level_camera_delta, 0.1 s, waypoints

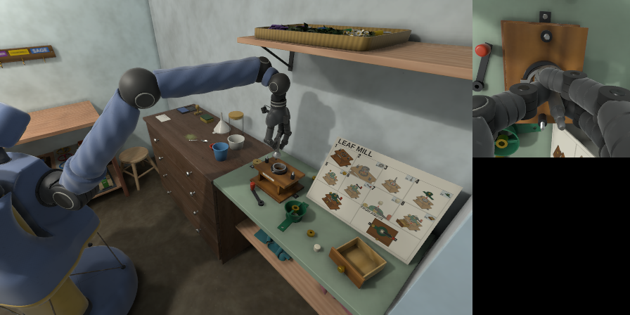R 165 502 836, 5 100 5, 79 -7 61, 0, tips 0 -11 175, 15 -3 174, -15 14 178. Base. Camera 699, -1 56 83, 100 2 0

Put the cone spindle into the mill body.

R510524477498500502500t500525486i500486492m500472487 B500500500
